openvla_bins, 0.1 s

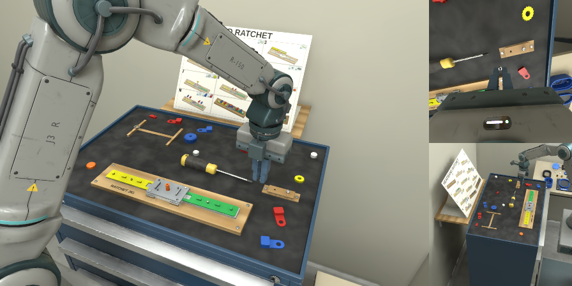R 106 76 721, 0 82 57, 86 29 -43, 7. Base. Camera 538, 0 -82 -57

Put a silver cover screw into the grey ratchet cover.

114 129 126 128 101 109 1 128 128 128
